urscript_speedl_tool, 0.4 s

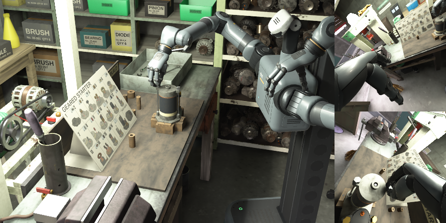R -43 823 1698, -3 100 -3, -61 -5 -79, 4, tips 10 37 122, 24 54 123, 6 60 125, -13 40 60. L 371 599 1197, 0 100 -1, 100 0 8, 96, tips 17 13 122, 29 -106 123, 6 -107 125, -18 -107 121. Base. Camera 1848, 0 49 87, 100 1 0

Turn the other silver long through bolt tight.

speedl(in_tool([0.003, 0.003, 0.002, 0.00, -0.04, 0.96]), a=5) # right
rq_move(255) # right
set_thumb([0.000, 0.000, 0.000]) # right
set_index([0.000, 0.000, 0.000]) # right
set_middle([0.000, -0.007, -0.002]) # right
set_ring([0.000, 0.002, -0.002]) # right
speedl(in_tool([0.000, 0.000, 0.000, 0.00, 0.00, 0.00]), a=5) # left
rq_move(0) # left
set_thumb([0.000, 0.000, 0.000]) # left
set_index([0.000, 0.000, 0.000]) # left
set_middle([0.000, 0.000, 0.000]) # left
set_ring([0.000, 0.000, 0.000]) # left
set_base([0.000, 0.000, 0.002])
